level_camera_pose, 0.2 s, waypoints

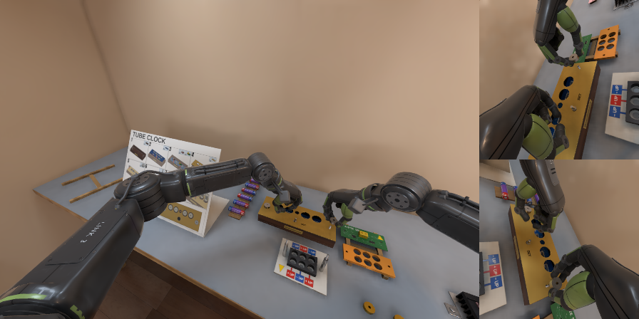R 294 441 364, -1 100 -2, -34 1 94, 15, tips 14 30 125, 24 59 125, 6 60 125, -10 42 58, -22 41 52. L 158 458 414, -1 100 0, -94 -1 -33, 3, tips 17 -33 106, 18 -60 108, 6 -43 75, -10 -41 66, -22 -39 60. Base. Camera 1326, 0 52 85, 100 0 0
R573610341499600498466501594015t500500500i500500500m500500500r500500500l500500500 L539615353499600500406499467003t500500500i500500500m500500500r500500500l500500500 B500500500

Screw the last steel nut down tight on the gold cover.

R573610341499600499466501594000t501510497i499496499m500495498 L539615354500600500406500466003m499500500
